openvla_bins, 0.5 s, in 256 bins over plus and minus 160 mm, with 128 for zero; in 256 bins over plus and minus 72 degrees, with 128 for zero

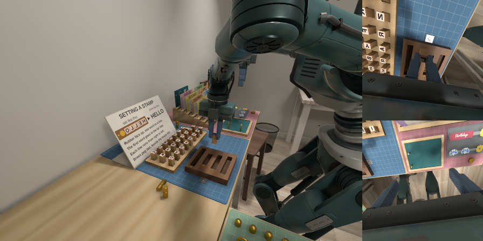R 275 -179 786, 1 92 40, 38 -37 84, 110. L 119 51 617, 1 91 41, 89 19 -43, 15. Base. Camera 387, -1 -91 -40

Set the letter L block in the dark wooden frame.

128 128 128 128 128 128 255 160 159 106 128 128 128 0 128 128 128
